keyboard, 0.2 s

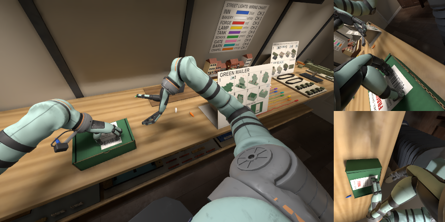R -66 313 314, -94 33 -4, 28 72 -63, 81, tips 13 -11 103, 18 89 104, 3 89 106. L -190 432 251, 1 100 3, -92 2 -38, 45, tips 14 -5 104, 17 -61 105, 4 -63 105. Base. Head -35 39. Camera 1365, 5 71 70, 100 -8 0

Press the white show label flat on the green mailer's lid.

R> s1 L> a7 w13 x39 thumb 1 -12 -3 index 0 6 -2 middle 0 3 -1
